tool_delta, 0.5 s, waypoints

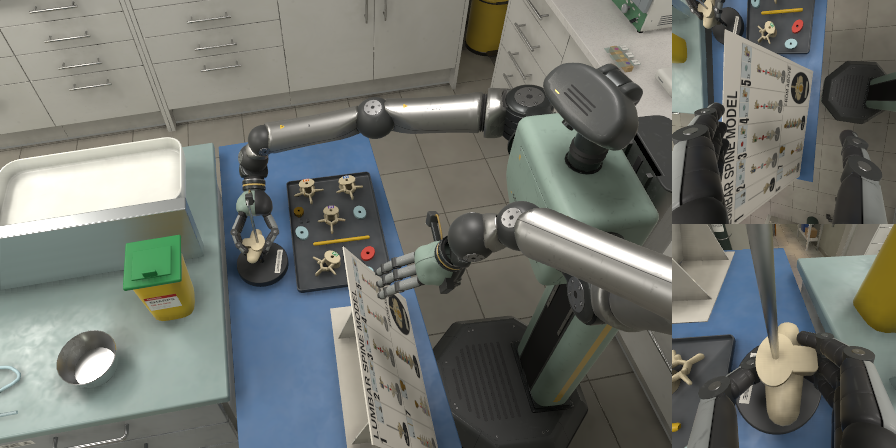R -256 1184 842, 1 54 -84, -99 -8 -7, 31, tips 0 -23 144, 23 23 144, 0 25 147, -23 24 147. L 119 951 587, -28 93 23, 96 25 13, 126, tips 0 76 145, 23 -74 147, 0 -74 147, -23 -74 147. Base. Camera 1274, -3 79 61, 100 4 0

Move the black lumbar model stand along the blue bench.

R496498501500498500485t500523490i500497499m500485496r500486496 L500501499500500500500 B500500500
